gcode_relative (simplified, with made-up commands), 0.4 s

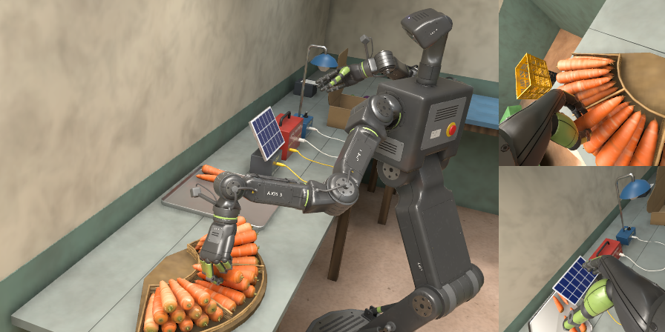R 415 10 388, 30 82 -49, 86 -45 -24, 96, tips 15 -12 123, 21 106 124, 4 106 125, -13 107 122, -28 104 102. L -1 776 107, -6 -37 -93, 30 -89 34, 25, tips 15 -26 124, 24 -66 125, 6 -67 125, -10 -42 56, -22 -42 51. Base. Camera -881 1528 915, 67 -62 -41, -64 -76 9

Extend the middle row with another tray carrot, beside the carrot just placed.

T2 G91 G1 X-0.9 Y0.2 Z-6.6 A0.2 B1.1 C0.1 S10.2
